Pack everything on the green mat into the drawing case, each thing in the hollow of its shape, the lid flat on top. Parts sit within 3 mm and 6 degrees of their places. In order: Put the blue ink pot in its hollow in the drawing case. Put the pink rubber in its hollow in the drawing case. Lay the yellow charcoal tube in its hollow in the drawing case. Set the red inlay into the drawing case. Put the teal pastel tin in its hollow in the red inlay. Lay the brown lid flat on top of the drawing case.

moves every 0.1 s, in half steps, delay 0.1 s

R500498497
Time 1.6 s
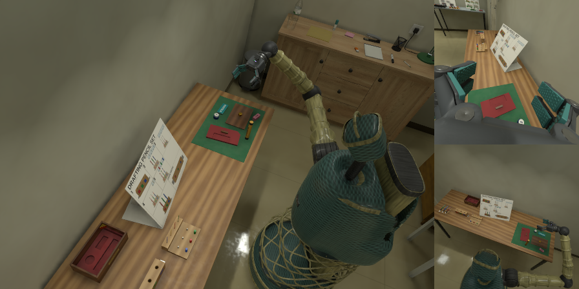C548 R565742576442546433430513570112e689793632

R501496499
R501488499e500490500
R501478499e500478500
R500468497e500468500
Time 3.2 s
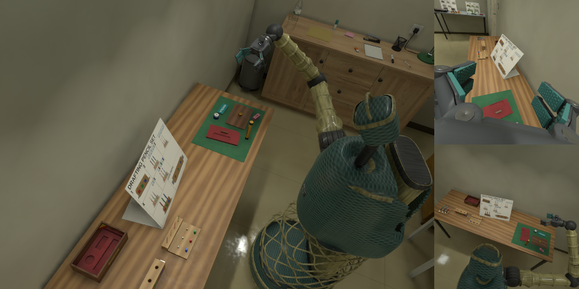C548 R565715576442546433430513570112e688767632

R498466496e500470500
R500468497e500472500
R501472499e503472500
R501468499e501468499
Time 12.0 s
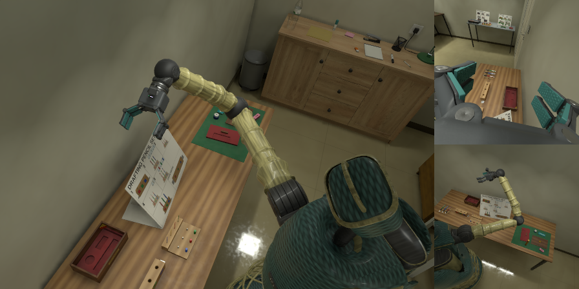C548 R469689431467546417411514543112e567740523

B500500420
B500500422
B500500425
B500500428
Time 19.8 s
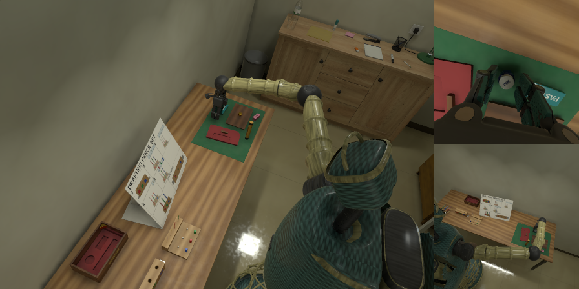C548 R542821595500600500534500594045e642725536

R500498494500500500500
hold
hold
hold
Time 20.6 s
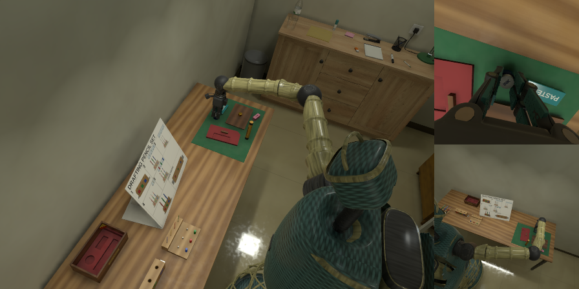C548 R542820594500600500534500594025e643725536

R484440448
R477446421e514502499
R470454401e511504499
R468466394
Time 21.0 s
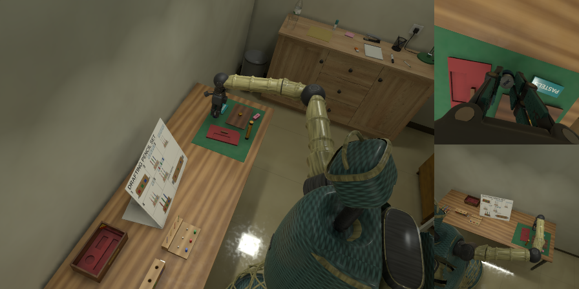C548 R538808582500600501534499594025e648724536

R467474393
R467478390
R467482390
R467484393
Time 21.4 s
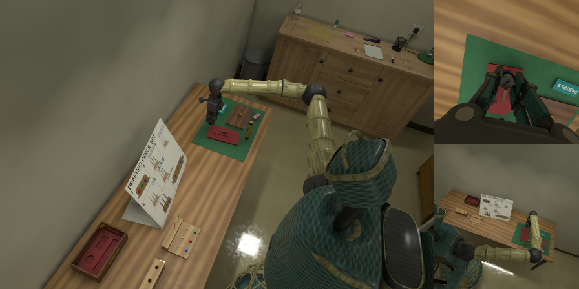C548 R531802559500600501534499594025e646722536

R468488394
R468490394
R467490396
R469490400e473492500
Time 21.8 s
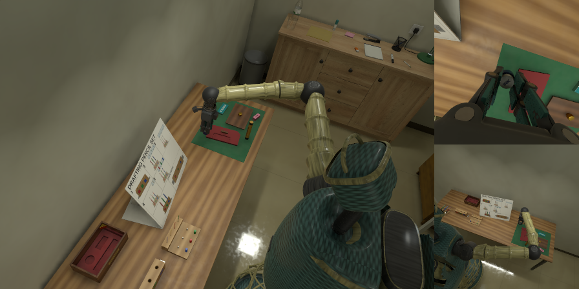C548 R524799535500600501534499594025e640717535

R470492401
R473494404
R473492404
R472490400499502501500
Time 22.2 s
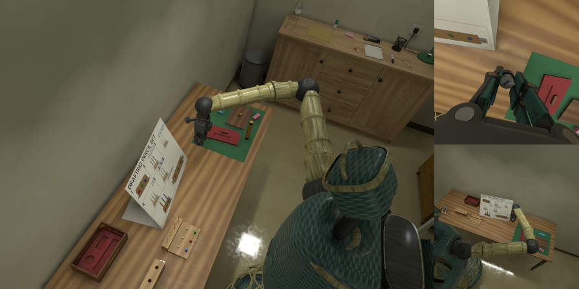C548 R517796512501600501534499594025e631712535

R468484391
R468482389
R467484390
R467484396497500500500e431474481
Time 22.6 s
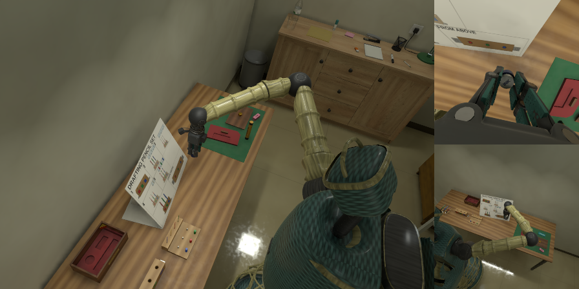C548 R510793489500600501535499594025e616704531

R470484398e432474480
R469484397e425470473
R468482391e422466468
R468482391e420468464
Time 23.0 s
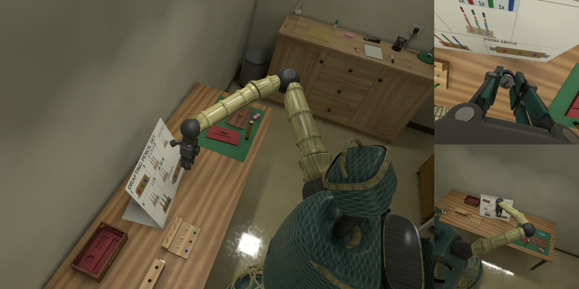C548 R503790466500600500535500594025e599697525

R468480394e420468461
R470482395e421470456
R468484394e421474454
R468484394
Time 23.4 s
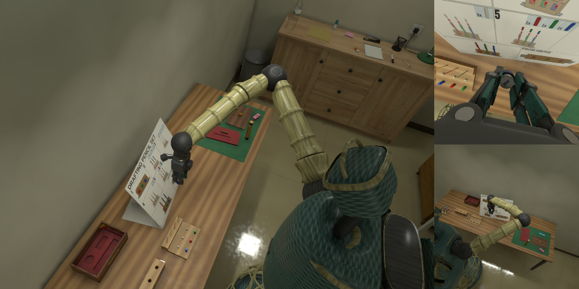C548 R496786443500600501535499594025e581691515

R468484394
R467486396
R467486396
R464488396499502501500
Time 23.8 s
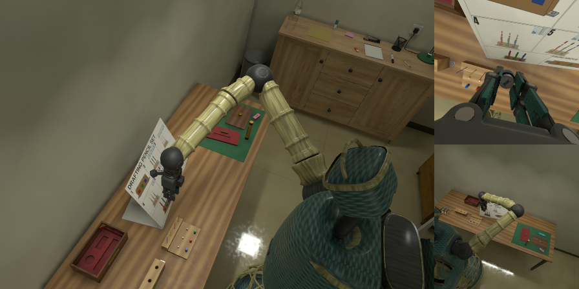C548 R489783419501600501535499594025e563684501

R457490398e425492431
R452494401e425500428
R444500407e428502425
R436506413e429510423
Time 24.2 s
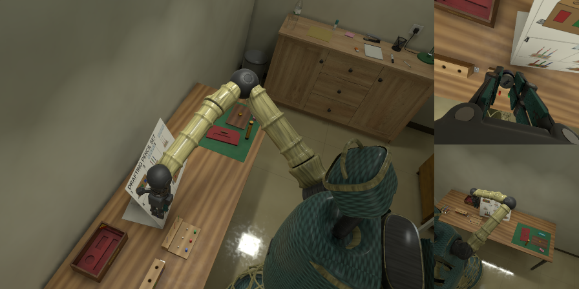C548 R479781397501600501536499593025e546683485

R425510422
R415516433
R409520443
R405524450
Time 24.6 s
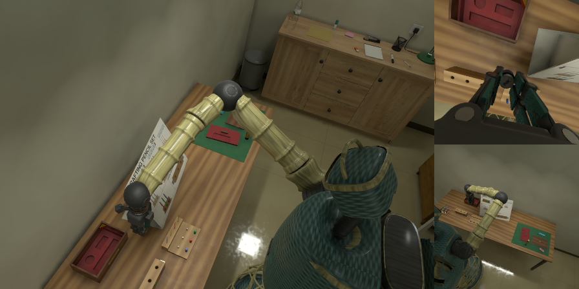C548 R462784381501600500535499593025e531688468

R403526459
R400528465
R398530470
R398532473
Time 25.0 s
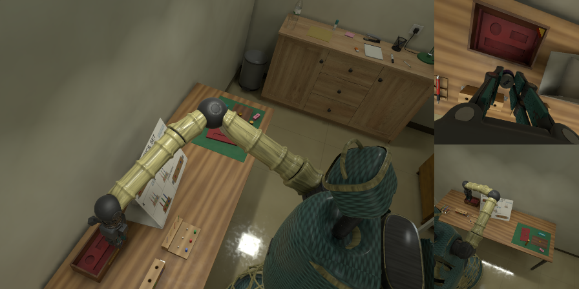C548 R440790371501600500535500594025e519699452

R400534477
R405536480
R427534489
R453528496501500501500
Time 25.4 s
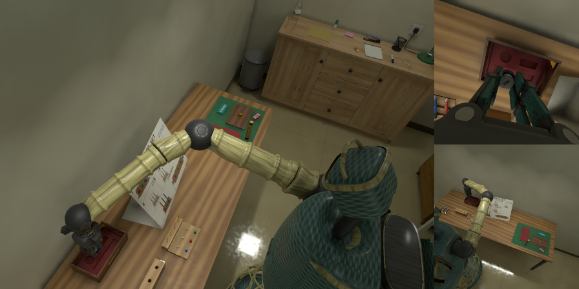C548 R420797366501600500535500594025e511711436

R477518501
R492510503
R497504503
R500502503
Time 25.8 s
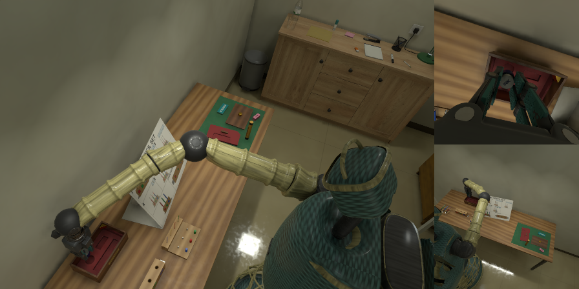C548 R415801365501600500535500594025e510714433

hold
hold
hold
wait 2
R500498503
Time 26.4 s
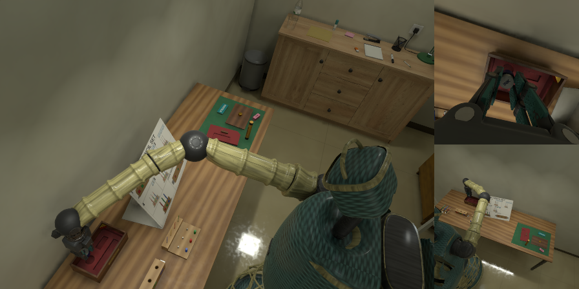C548 R415801366501600500535499594025e510714433

hold
hold
hold
R504522501
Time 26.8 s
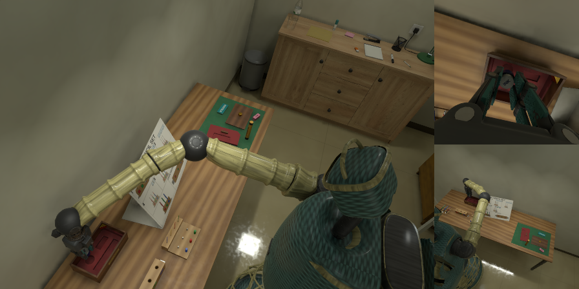C548 R415801366501600500535500594025e510714434

R507546504500500503500
R507560504
R503560503
R500548500
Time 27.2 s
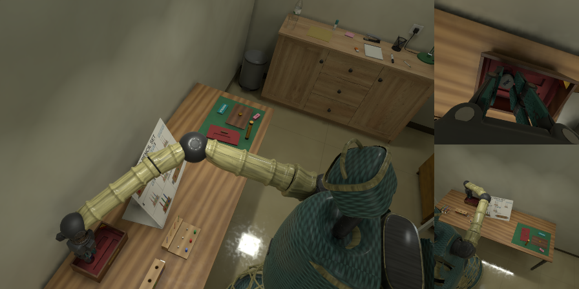C548 R416813367500600500535500594025e509720435

R499532499
R501524499
R503520500
R500512500
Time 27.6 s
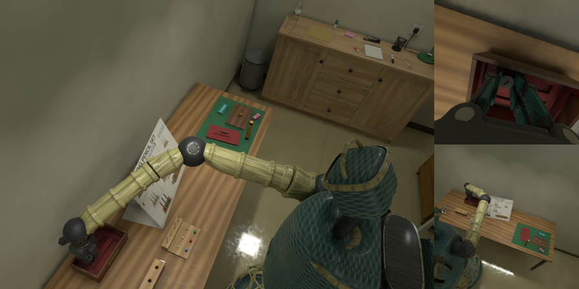C548 R416819366499600500535500594025e508724434

hold
R500500500
hold
R500500500500500500510
R500500500500500500506
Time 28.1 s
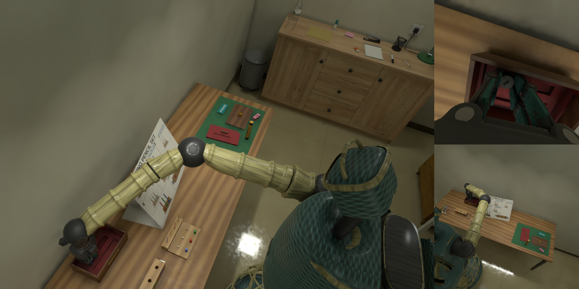C548 R416820366499600500535500594025e508724434

hold
hold
hold
hold
R500474500
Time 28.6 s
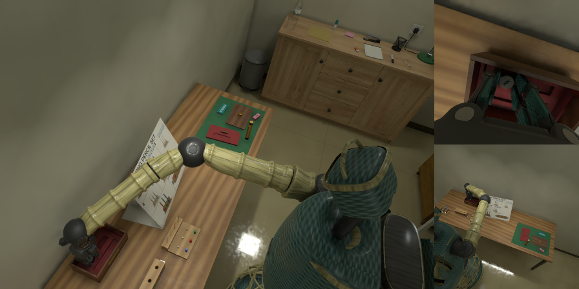C548 R416820367499600500535500594031e508724434

R504446501
R519424503
R539420508501498499500
R563432516501496499500
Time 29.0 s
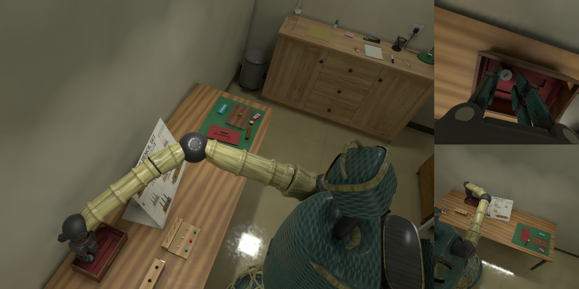C548 R419808367499600501535500594031e511713439

R585450522500494500500
R595462529500492500500
R597466533500490503500
R596470537500490506500
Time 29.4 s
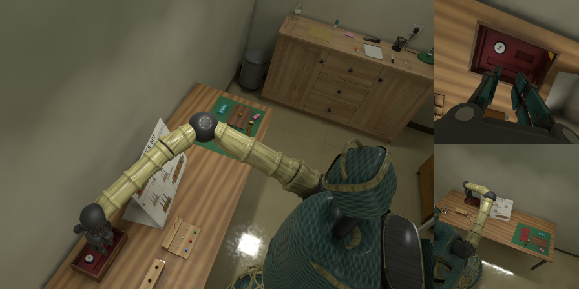C548 R437797372497600501530500595031e520699455

R596472540500490506500
R593476546499488507500
R591478551499488510500
R587478559502488513500
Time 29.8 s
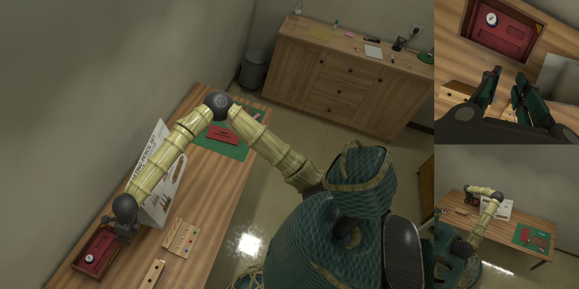C548 R458791382490599501522501598031e534688472

R582480565502486515500
R576482571502486515500
R572486578504486517503e585482581
R566488583505486518500e590486580
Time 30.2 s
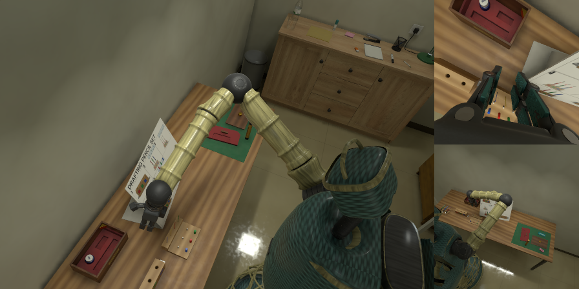C548 R476787397477597501511502599031e552681490

R562488584507486517500e592492577
R556490587509486514500e592498571
R553494590512486511500e595504568
R551498593512486508500
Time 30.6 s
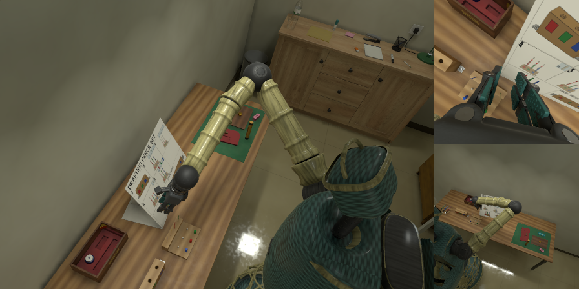C548 R489785416465593503500497600033e573681507

R549498595513486504500
R549498595515486498500
R548500594517488496500
R547502595515488495500
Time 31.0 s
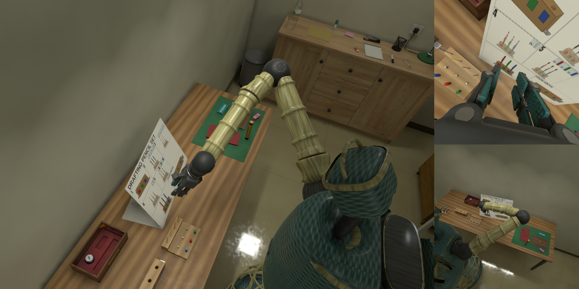C548 R500784437462592508489487599034e595684519

R548502596517486493500e594526541
R547502598517486493500
R545504597515488492503
R547504595515488492503
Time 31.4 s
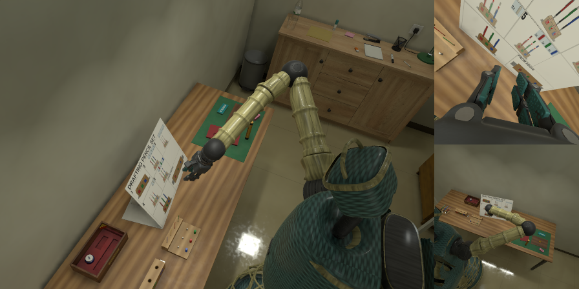C548 R511785458464592514478477595034e617691527

R547504595515486492500
R547504598515486492500
R547506598516488491500e590562519
R547506598516488491500
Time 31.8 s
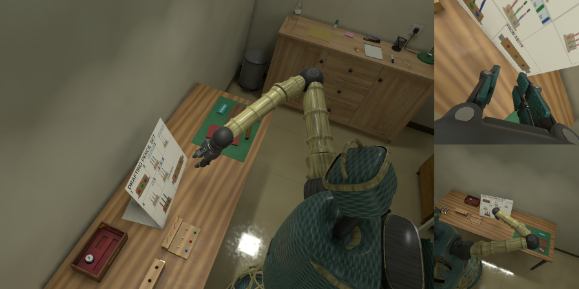C548 R521786479467592519467469589037e640703533

R547506598515488489500
R547504598514488491500
R547504598514488491500
R550506598513490488500
